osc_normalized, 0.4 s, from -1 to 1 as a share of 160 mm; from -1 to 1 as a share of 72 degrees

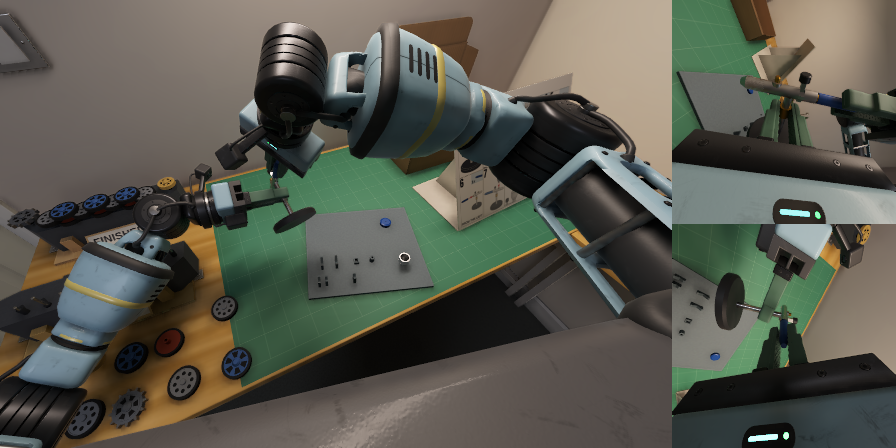R 554 14 1058, 47 20 -86, 53 71 46, 12. L 560 18 984, 21 -97 -12, -46 -21 86, 13. Base. Head -11 50. Camera 172 -15 1344, 62 -13 -77, -20 -98 0

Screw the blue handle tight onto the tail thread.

[0.000, 0.000, 0.000, 0.218, 0.097, -0.415, 0.66, 0.000, 0.000, 0.000, 0.000, 0.000, 0.000, 0.99, 0.000, 0.000, 0.000, 0.000, 0.000]
